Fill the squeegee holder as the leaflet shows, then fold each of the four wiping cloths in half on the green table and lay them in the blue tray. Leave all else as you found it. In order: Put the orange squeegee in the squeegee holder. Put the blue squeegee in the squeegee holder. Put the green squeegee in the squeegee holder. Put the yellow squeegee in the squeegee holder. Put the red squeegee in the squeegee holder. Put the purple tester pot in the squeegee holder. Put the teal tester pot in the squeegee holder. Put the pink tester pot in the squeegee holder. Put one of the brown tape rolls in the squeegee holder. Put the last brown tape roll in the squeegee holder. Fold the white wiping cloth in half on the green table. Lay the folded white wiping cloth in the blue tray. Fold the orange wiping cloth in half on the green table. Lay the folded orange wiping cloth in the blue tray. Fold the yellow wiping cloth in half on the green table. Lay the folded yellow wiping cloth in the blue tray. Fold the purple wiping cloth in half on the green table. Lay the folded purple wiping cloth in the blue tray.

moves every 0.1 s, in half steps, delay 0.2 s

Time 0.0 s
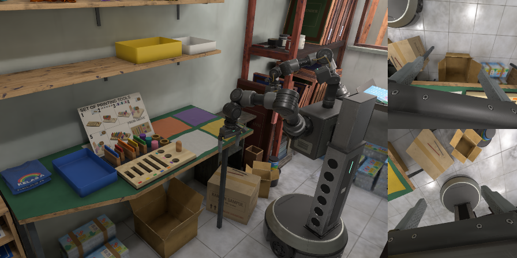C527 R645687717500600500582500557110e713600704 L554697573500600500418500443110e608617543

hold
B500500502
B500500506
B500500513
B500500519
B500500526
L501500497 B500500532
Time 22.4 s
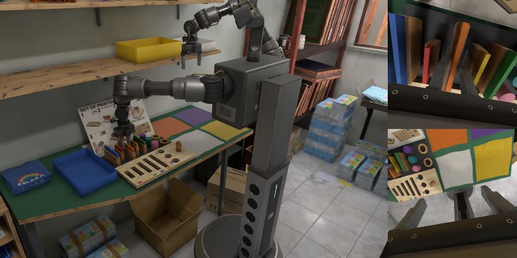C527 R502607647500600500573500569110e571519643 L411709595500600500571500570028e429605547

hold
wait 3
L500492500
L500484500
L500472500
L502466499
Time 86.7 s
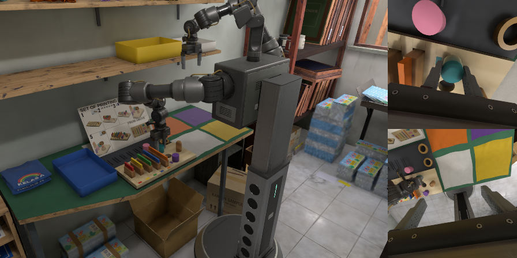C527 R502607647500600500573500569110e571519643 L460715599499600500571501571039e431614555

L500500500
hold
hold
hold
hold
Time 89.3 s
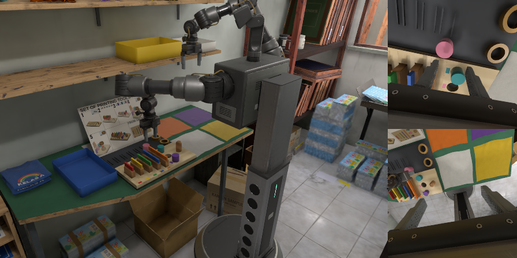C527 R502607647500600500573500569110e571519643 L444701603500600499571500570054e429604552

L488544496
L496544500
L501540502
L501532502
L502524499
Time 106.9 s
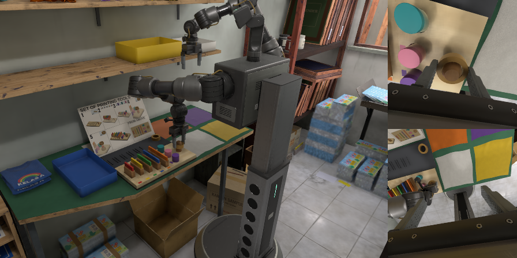C527 R502607647500600500573500569110e571519643 L486710602500600499571501571057e439614576

L500512500
L500512500
L500512500
L500512500
L500512500
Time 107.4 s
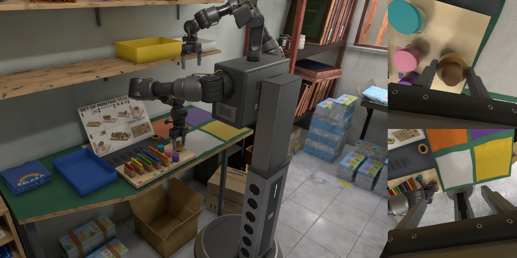C527 R502607647500600500573500569110e571519643 L486714602500600499571501571057e439616575

L500512500
L500512500
L502512499
L502512499
L500510500
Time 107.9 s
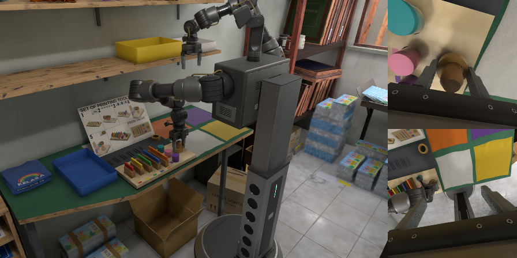C527 R502607647500600500573500569110e571519643 L486717602500600499571501571057e439619575

L500500500
hold
hold
hold
hold
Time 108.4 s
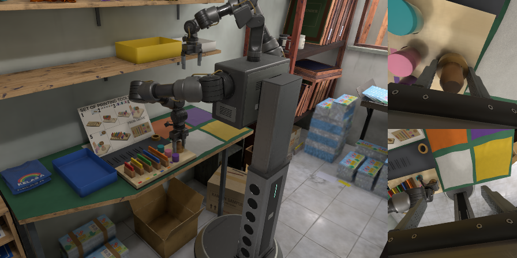C527 R502607647500600500573500569110e571519643 L486717602500600500571501571057e439620575

hold
L502500499500500500515
hold
hold
hold
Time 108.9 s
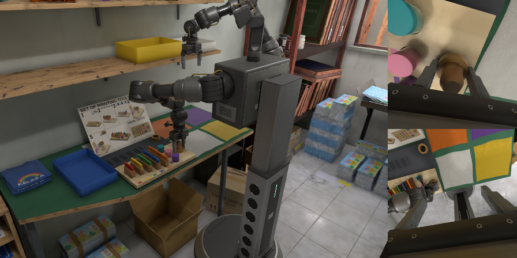C527 R502607647500600500573500569110e571519643 L486717602500600500571501571061e439620575

hold
hold
L498492501
L499482503
L497470503
L497464503
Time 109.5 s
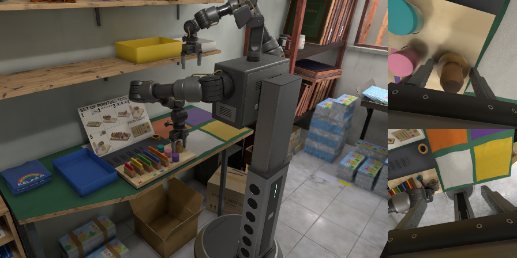C527 R502607647500600500573500569110e571519643 L486716602500600500571501571072e439619575

L491460510500502500500
L486460518
L471468535
L459480548
L452488558
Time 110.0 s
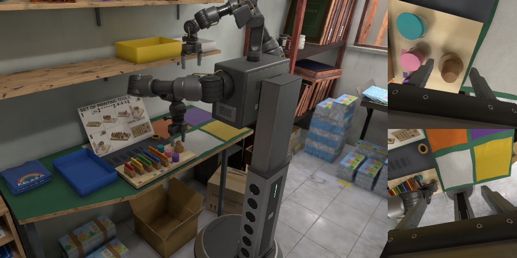C527 R502607647500600500573500569110e571519643 L484707604500600500571500570072e438612575

L449490561
L447494562e505486513
L446500560e505486513
L446504560
L446504560
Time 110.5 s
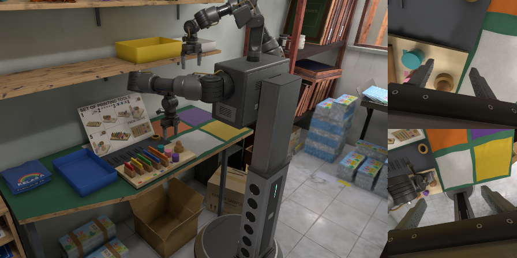C527 R502607647500600500573500569110e571519643 L471705619500600499571500570072e438608576

L446504560
L446504560
L447504557
L449504556
L452506553
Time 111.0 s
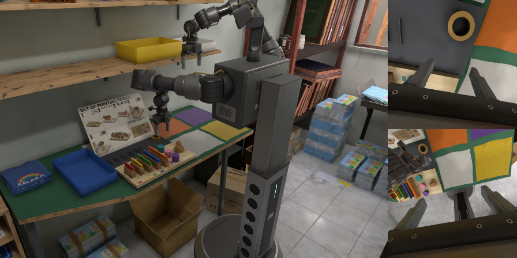C527 R502607647500600500573500569110e571519643 L458706634500600499571500570072e442607583

L456510547
L469520536
L482532520503500501500
L493540509
L496542501
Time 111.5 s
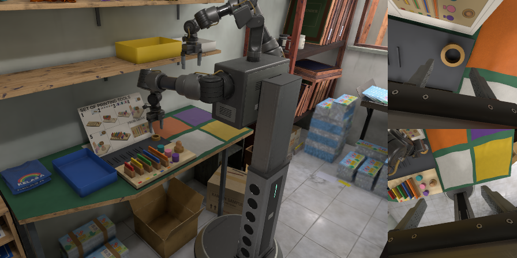C527 R502607647500600500573500569110e571519643 L448709645500600499571500570072e448610591

L500540500
L500536500
L501530502
L500524500
L502518499
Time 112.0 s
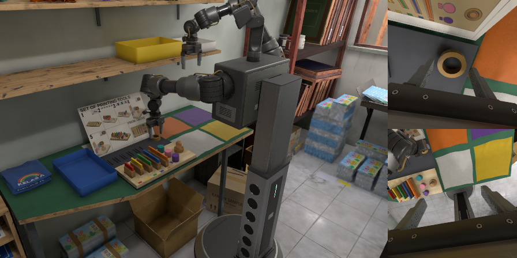C527 R502607647500600500573500569110e571519643 L447719646500600500571500570072e451617593

L500512500
L500506500
hold
hold
hold
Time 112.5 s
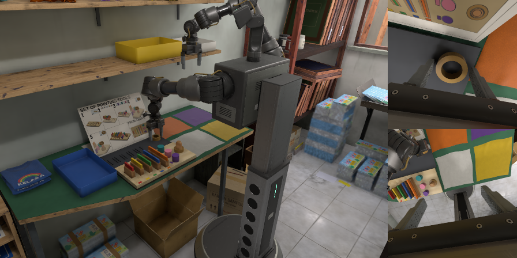C527 R502607647500600500573500569110e571519643 L447723646500600500571500570072e452620594

L500500500500500500494
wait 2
L500500500500500500494
hold
L500500500500500500494
hold
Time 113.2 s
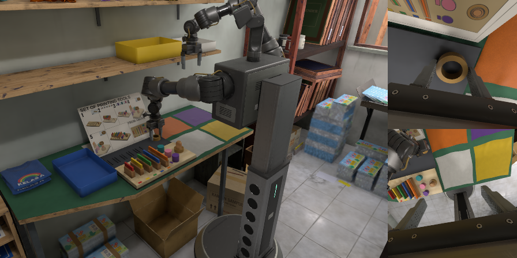C527 R502607647500600500573500569110e571519643 L447723646500600500571500570060e452620594

L500500500500500500494
hold
L500500500500500500494
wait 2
L500492500
L502484499
L500472500
L500466500
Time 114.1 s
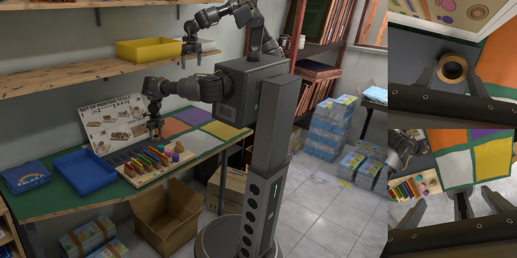C527 R502607647500600500573500569110e571519643 L447722646500600500571500570057e452620594

L500456500
L505452496
L513452484e479458485
L526458468
L536464456
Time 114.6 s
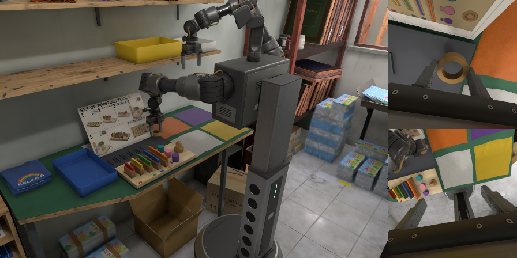C527 R502607647500600500573500569110e571519643 L447713646500600501571500570057e449613592

L542468449
L545470444
L545472446
L547472445
L547472445
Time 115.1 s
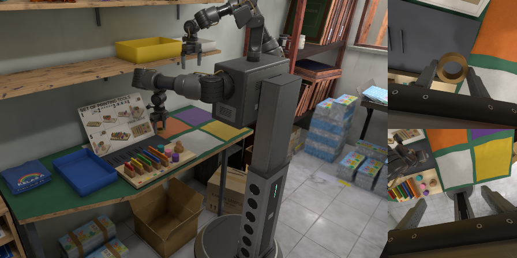C527 R502607647500600500573500569110e571519643 L456705635499600501571500570057e442606583

L545470446
L545472446
L547476445
L547480445e493486488
L549486449
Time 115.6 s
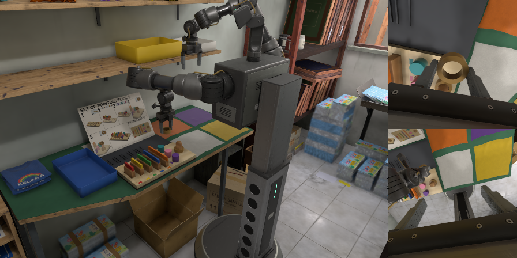C527 R502607647500600500573500569110e571519643 L467697621500600501571500570057e437602575

L549494451
L546498454e503492507
L542498458e508480514
L537498464e509482518
L533502470
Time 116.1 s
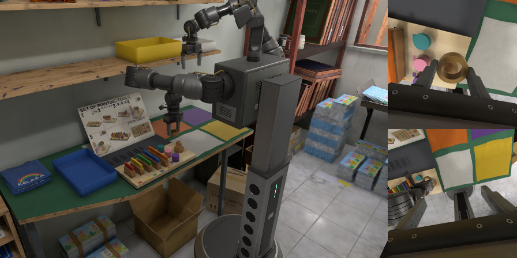C527 R502607647500600500573500569110e571519643 L479695609500600501571500570057e437600574

L523508476
L515516483
L508520493
L503520497
L500516500
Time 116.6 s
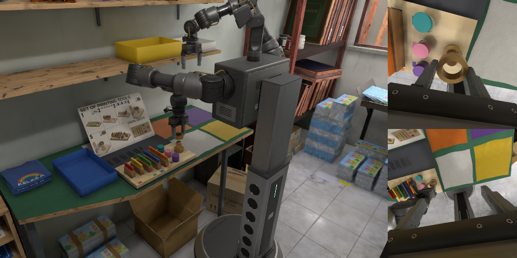C527 R502607647500600500573500569110e571519643 L486696602500600500571500570057e438600576

L502514499
hold
hold
hold
hold
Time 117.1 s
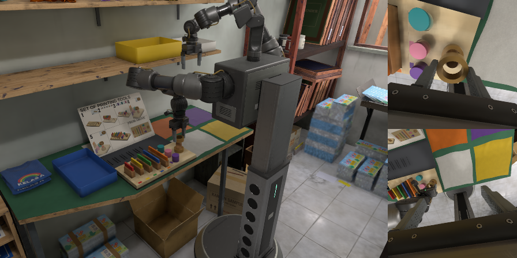C527 R502607647500600500573500569110e571519643 L486700601500600500571500570057e438603577

L499502503
L499504503
L499506503
L500510500
L500512500
L500512500
L500512500
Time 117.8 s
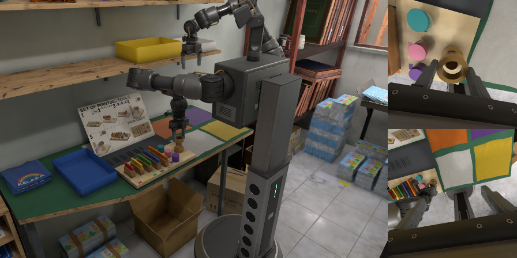C527 R502607647500600500573500569110e571519643 L486701602500600500571500570057e438604576

L500512500
L500512500
L500512500
L500512500
L500512500
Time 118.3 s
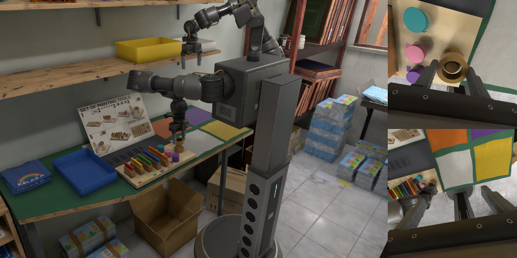C527 R502607647500600500573500569110e571519643 L486704602500600500571500570057e438607576

L500512500
L502512499
L502512499
L500512500
L500512500
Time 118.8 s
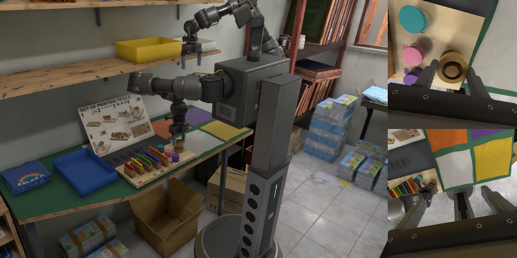C527 R502607647500600500573500569110e571519643 L486707602500600500571500570057e438610576

L500512500
L500512500
L500510500
L500510500
L502512499
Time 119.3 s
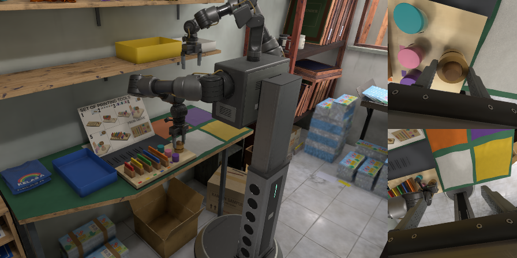C527 R502607647500600500573500569110e571519643 L486710602500600500571500570057e439613576

L502514499
L500512500
L500500500
hold
hold
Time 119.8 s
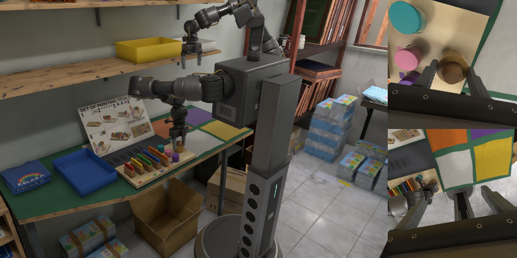C527 R502607647500600500573500569110e571519643 L486712602500600500571500570057e439614576

hold
hold
hold
L500500500500500500515
hold
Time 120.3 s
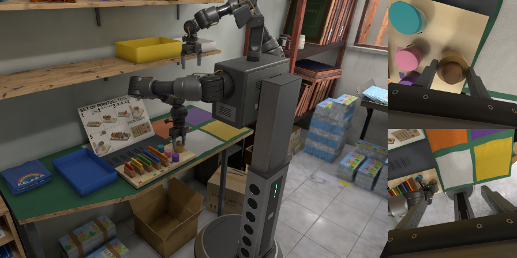C527 R502607647500600500573500569110e571519643 L486712602500600500571500570057e439614576

hold
hold
hold
hold
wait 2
L500492500
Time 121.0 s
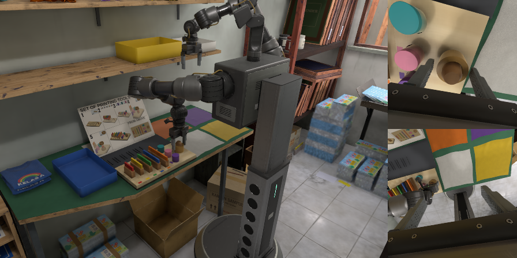C527 R502607647500600500573500569110e571519643 L486712602500600500571500570072e439614576

L500482500
L500468500
L502460499
L503448501
L502444499
L505450502498506501500
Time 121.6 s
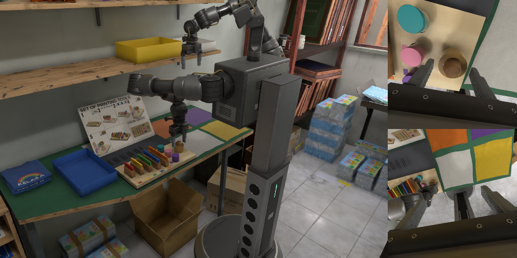C527 R502607647500600500573500569110e571519643 L486707602500600501571500570072e438610576

L512464504497516499500
L519482505497526499500
L520494507500532500500
L523500508500536500500
L524502508500536500500
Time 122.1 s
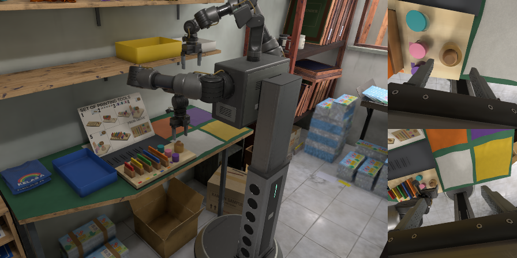C527 R502607647500600500573500569110e571519643 L488697602500600500578500563072e439602578

L524502508500536500500e518496529
L524502508500536500500e515494528
L523500508500536500500e516502524
L524500506500536500500e515506522
L524500506500534500500e516502524
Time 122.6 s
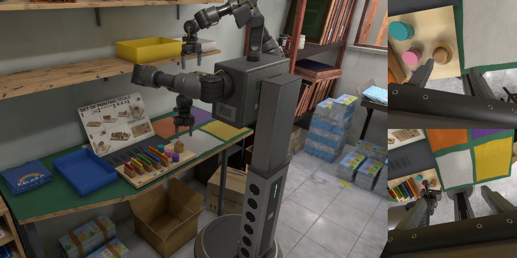C527 R502607647500600500573500569110e571519643 L494697604500600500593500536072e443602585

L524502506500534500500
L524502508500534500500
L524502508500536500500
L522502506500536500500
L519504503500536500500
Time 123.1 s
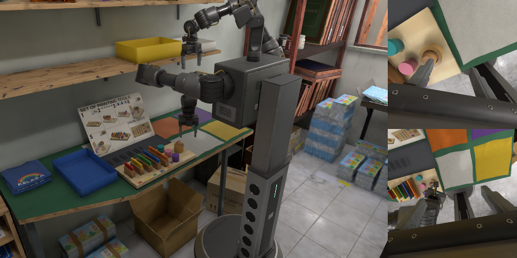C527 R502607647500600500573500569110e571519643 L499697606500600500600500507072e447603591

L518508502500536500500
L515512500499536498500
L515514500499534498500
L515514500500534500500
L515514500500534500500
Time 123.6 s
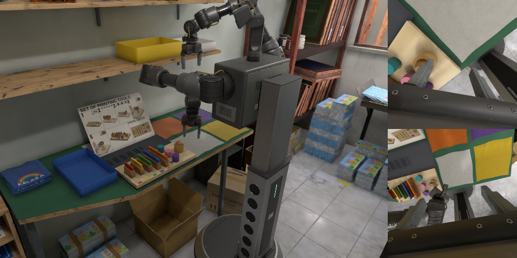C527 R502607647500600500573500569110e571519643 L504699607500600500597500476072e451605595

L515512500500536500500
L514512499500534500500
L514512499500532500500
L513510499500528500500
L511508500500524500500e511502511
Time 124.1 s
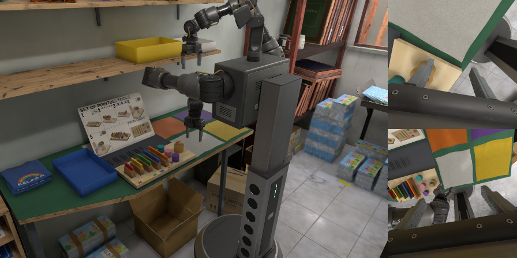C527 R502607647500600500573500569110e571519643 L508702607500600499586500448072e454609598

L509506501500520500500
L507506502500516500500
L506506500500512500500
L504504499500508500500
L502502499500506500500
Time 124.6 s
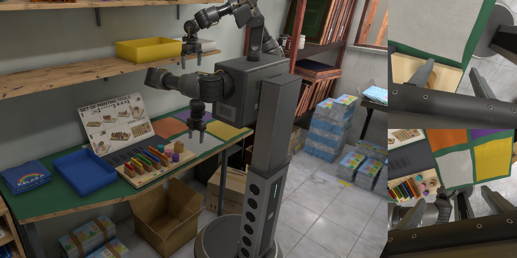C527 R502607647500600500573500569110e571519643 L510704607500600499574500432072e456610600

hold
hold
hold
R500500500500502500500
R500504500500504500500
R501508502500508500500
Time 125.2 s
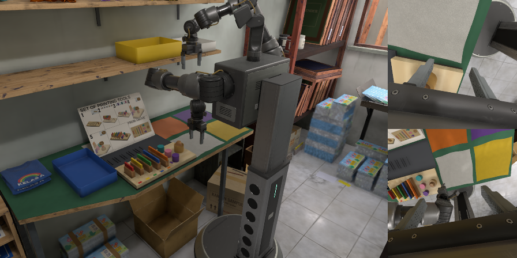C527 R502607647500600500573500569110e571519643 L511705607500600499570500429072e457611600

R501514504500514500500
R500518506500520500500
R500522506500526500500
R500526506498532501500
R500530506498536501500e489512517
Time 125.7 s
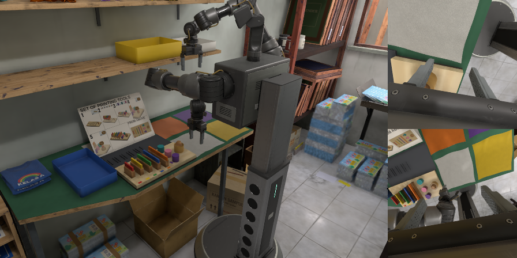C527 R502610648500600500580500560110e570520645 L511705607500600499570500429072e457611600

R502536510499540498500e487514516
R504540509499546498500e486516518
R504544509499550498500e484520526
R504548509500554500500e485520527
R506552510499558498500e484524530
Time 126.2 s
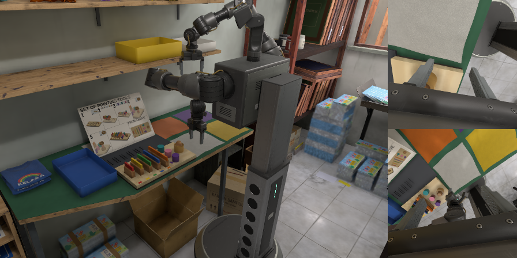C527 R502618650500600499596500529110e567523650 L511705607500600499570500429072e457611600

R511554511501562497500
R511556511501566497500
R512560508501570497500
R514562508501572497500e481532533
R518564508502574499500e482532531
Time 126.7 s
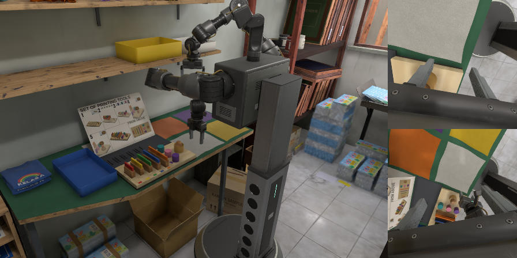C527 R504632652502600498597498477110e563529657 L511705607500600499570500429072e457611600

R520566507504576499500
R521566505503578497500
R523566504503580497500
R526568505504582499500
R529568502506584498500
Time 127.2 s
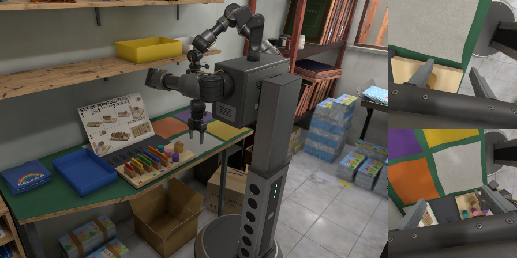C527 R509648654503600499563497423110e559539666 L511705606500600499570500429072e457611600

R530568501506584498500
R532566498506584498500
R533564498506582500500
R535562495506582500500
R535560495504582500500
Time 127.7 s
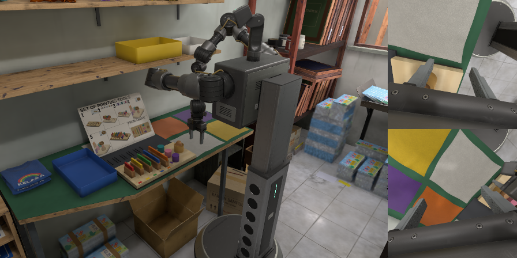C527 R516665654505600500497500400110e555551676 L511705607500600499570500429072e457611600

R536558492504580500500
R538556492506580500500
R537554490506578500500
R537550490505576502500
R536546488505574502500e499554524
